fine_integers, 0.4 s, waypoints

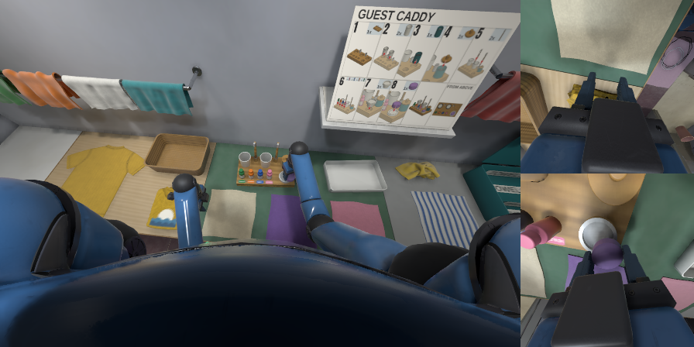R 523 -124 93, -1 -1 -100, 43 -91 0, 53. L 328 284 126, 0 0 -100, -100 0 0, 41. Base. Camera 95 5 900, 47 3 -88, 7 -100 0
52340,-12404,9276,30627,6832,-120,5274,32784,28443,12587,22177,-22175,19,4066,0,0,0

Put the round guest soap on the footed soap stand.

53728,-10381,8789,30649,6836,-49,4788,32768,28429,12598,22176,-22174,25,4066,-15,-12,-1
